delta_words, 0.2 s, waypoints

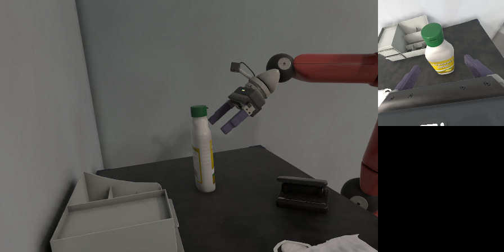R 65 176 761, -80 58 -16, -20 0 98, 110. Camera 348, -2 22 97, 100 10 0

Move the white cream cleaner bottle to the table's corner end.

R left 5 down 3 near 2 tipaway 0
